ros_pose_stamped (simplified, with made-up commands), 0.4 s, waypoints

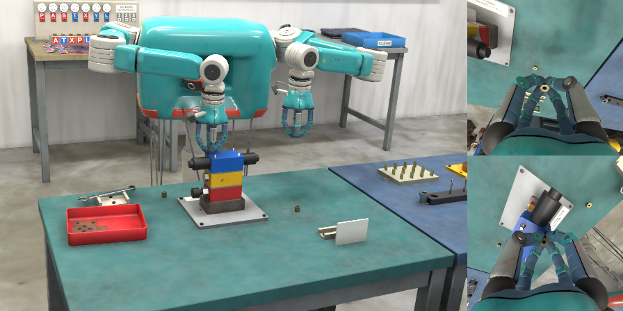R 469 -44 176, -1 -1 -100, -100 2 1, 3, tips 0 -11 122, 9 0 122, 0 6 122, -7 0 122. L 439 199 206, -1 2 -100, -97 24 2, 5, tips 0 9 122, 10 0 122, 0 -9 121, -8 0 122. Base. Camera 1977 -307 707, -92 20 -34, 19 98 5
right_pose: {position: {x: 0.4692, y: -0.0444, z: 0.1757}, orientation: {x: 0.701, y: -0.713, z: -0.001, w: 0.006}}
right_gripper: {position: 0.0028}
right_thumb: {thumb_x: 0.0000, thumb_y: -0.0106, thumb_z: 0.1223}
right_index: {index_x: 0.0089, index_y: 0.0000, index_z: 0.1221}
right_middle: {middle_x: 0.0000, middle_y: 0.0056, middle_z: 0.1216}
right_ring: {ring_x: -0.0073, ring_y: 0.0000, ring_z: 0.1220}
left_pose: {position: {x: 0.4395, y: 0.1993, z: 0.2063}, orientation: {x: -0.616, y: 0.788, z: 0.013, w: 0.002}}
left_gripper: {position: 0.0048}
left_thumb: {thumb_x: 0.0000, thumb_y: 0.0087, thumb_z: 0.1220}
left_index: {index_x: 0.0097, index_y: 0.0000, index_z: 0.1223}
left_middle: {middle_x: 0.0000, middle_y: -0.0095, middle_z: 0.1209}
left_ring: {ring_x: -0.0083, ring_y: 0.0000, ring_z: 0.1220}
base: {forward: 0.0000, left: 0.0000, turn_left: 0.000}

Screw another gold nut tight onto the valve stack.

right_pose: {position: {x: 0.4719, y: -0.0452, z: 0.1773}, orientation: {x: 0.493, y: -0.870, z: 0.000, w: 0.002}}
right_gripper: {position: 0.0000}
right_thumb: {thumb_x: 0.0000, thumb_y: 0.0204, thumb_z: 0.0956}
right_index: {index_x: -0.0302, index_y: 0.0000, index_z: 0.0788}
right_middle: {middle_x: 0.0000, middle_y: -0.0319, middle_z: 0.0771}
right_ring: {ring_x: 0.0297, ring_y: 0.0000, ring_z: 0.0821}
left_pose: {position: {x: 0.4399, y: 0.1993, z: 0.2061}, orientation: {x: -0.616, y: 0.788, z: 0.013, w: 0.002}}
left_gripper: {position: 0.0000}
left_thumb: {thumb_x: 0.0000, thumb_y: -0.0021, thumb_z: 0.1156}
left_index: {index_x: -0.0077, index_y: 0.0000, index_z: 0.1115}
left_middle: {middle_x: 0.0000, middle_y: 0.0055, middle_z: 0.1116}
left_ring: {ring_x: 0.0089, ring_y: 0.0000, ring_z: 0.1110}
